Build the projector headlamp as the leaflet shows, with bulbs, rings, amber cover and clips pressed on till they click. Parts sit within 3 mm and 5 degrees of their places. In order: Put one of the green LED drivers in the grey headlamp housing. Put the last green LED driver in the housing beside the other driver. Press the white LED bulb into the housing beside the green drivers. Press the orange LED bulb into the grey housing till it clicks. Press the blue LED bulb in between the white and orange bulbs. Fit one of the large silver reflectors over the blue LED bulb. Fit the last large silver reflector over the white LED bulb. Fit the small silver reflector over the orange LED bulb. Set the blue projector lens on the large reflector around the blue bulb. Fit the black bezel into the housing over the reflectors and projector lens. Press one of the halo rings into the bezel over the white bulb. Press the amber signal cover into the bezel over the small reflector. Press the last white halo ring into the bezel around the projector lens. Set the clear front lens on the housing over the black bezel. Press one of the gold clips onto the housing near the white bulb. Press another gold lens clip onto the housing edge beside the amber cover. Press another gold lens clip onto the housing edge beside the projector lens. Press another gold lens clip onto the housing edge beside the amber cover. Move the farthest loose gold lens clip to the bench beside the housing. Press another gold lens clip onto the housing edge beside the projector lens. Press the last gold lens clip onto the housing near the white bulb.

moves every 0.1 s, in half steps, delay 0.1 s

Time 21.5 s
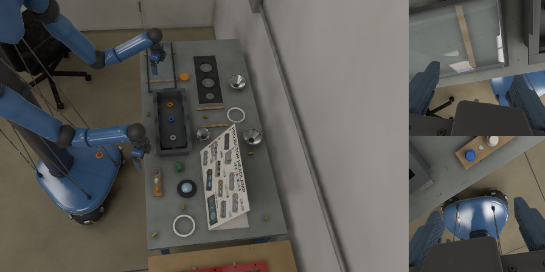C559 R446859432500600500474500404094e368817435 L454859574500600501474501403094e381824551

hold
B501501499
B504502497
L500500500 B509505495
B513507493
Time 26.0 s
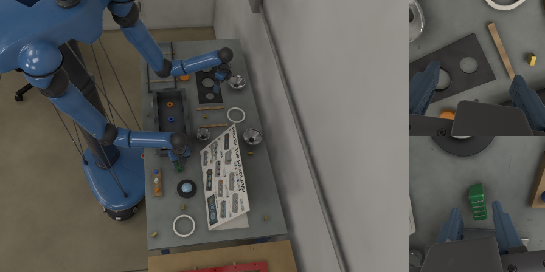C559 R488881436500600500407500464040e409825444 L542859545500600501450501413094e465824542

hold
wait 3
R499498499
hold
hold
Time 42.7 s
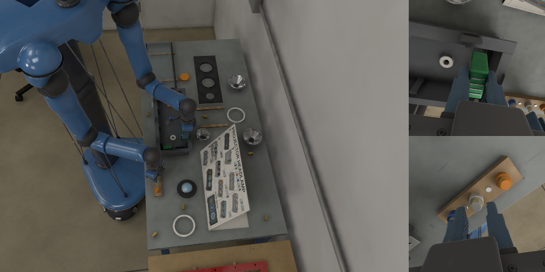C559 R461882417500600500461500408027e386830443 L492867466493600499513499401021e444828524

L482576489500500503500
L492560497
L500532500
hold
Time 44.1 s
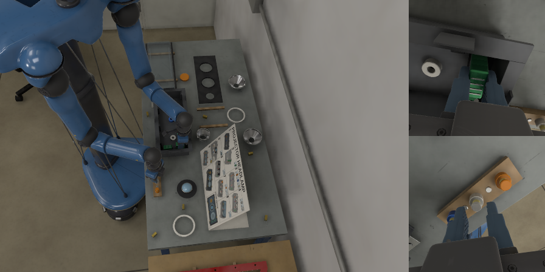C559 R461882417500600500461500408027e386830443 L489882464491600499512500401021e443829525

L500508500
L500510500
L500510500
L500508500
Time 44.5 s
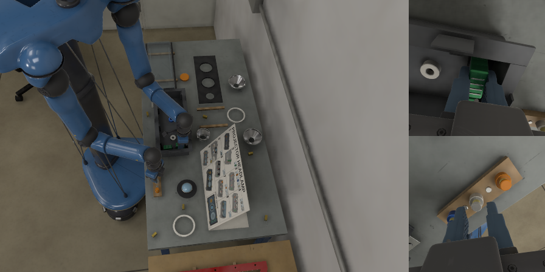C559 R461882417500600500461500408027e386830443 L489883463491600499512500401021e443828525

L500508500
L500510500
L500510500
L500508500
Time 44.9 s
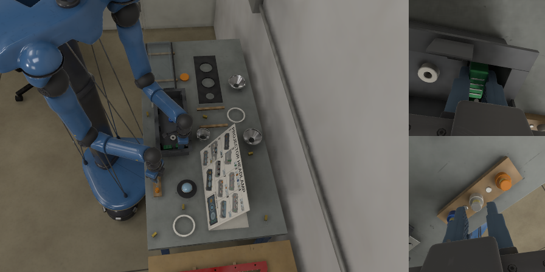C559 R461882417500600500461500408027e386830443 L489886463491600499512500401021e443828525

L500506500
hold
hold
hold
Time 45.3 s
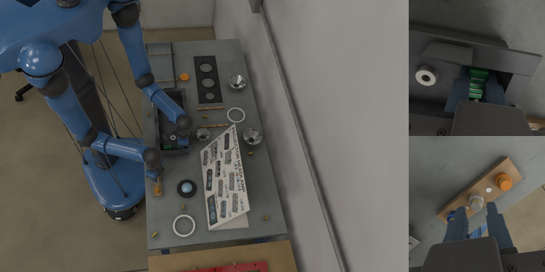C559 R461882417500600500461500408027e386830443 L489887463491600499512500401021e443828525

hold
hold
L499500501
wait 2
R500514500 L500500500
R500528500
R499532501501500499500
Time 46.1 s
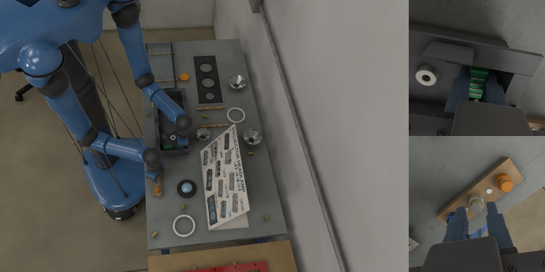C559 R461885417500600500461500408027e386830443 L489887464491600499512500401021e443829526

R500530503
R499518501
R500504500
R500500500
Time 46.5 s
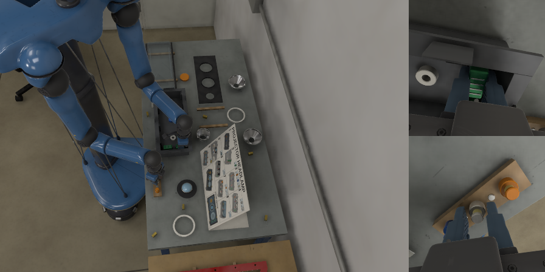C559 R461889417500600500461500408027e386830444 L489887464491600499512500401021e443829526

R500500500500500500473
hold
hold
hold
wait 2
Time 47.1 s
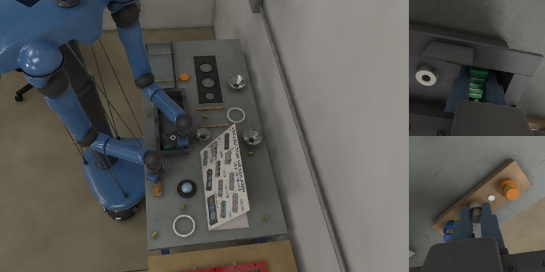C559 R461889417500600500461500408014e386830443 L489887464491600499512500401021e443829526

hold
hold
L500500500500500500510
L500500500500500500506
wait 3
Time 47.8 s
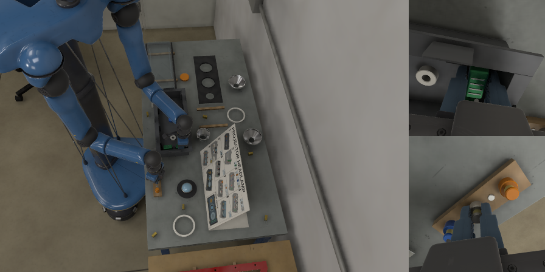C559 R461889417500600500461500408013e386830444 L489887464491600499512500401031e443829526

hold
R500486500 L499486499
R501460501 L500460500
R504442516 L500442506499502499500
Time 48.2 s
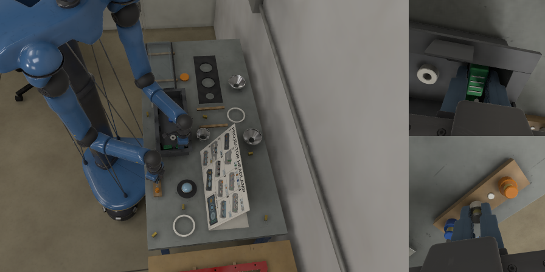C559 R461887417500600500461500408013e386830444 L489885464491600499512500401027e443829526

R510440537 L502440517499504499500
R517446560 L507452537501508499500
R522452580 L513468564501514499500
R527458595 L517478587500520497500
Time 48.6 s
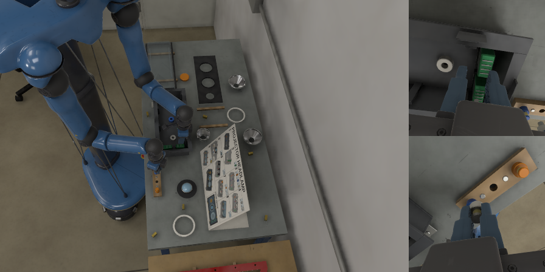C559 R464874427500600500461500408013e387830444 L490873469493600499508500400027e442829527

R528462599 L519484599499524496500
R528472602 L521488603500524494500
R529486603 L521490603502524496500
R528504602 L521494603502526496500
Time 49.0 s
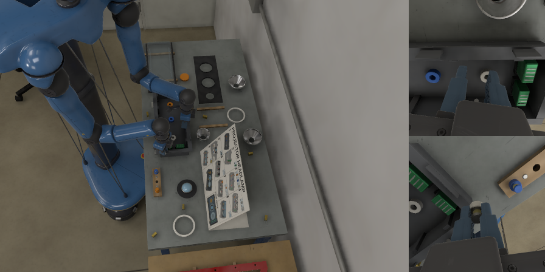C559 R470867448500600500461500408013e392829447 L494870491496600500490499400027e436830536

R528524599 L521500603499526496500
R527542595 L521506603499524496500
R527552592 L522508604500524494500
R522556577 L520508593500522494500
